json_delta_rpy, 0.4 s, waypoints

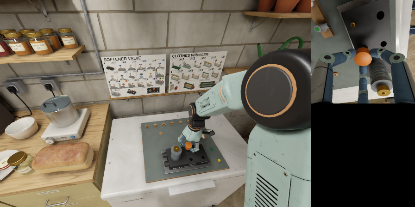R 400 -36 110, 0 0 -100, -71 71 0, 34, tips 0 -25 146, 22 12 146, -21 12 146. Base. Camera 56 197 704, 77 -12 -63, -15 -99 0

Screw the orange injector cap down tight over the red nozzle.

{"arm": {"position": {"x": 0.0, "y": -0.1, "z": -6.3}, "rotation": {"roll": 0.0, "pitch": -0.1, "yaw": 0.0}, "grip": 0.13, "thumb": {"thumb_x": 0.0, "thumb_y": 4.2, "thumb_z": -1.5}, "index": {"index_x": -6.2, "index_y": -3.4, "index_z": -2.3}, "middle": {"middle_x": 6.0, "middle_y": -3.7, "middle_z": -2.1}}, "base": {"forward": -0.1, "left": 0.0, "turn_left": 0.0}}
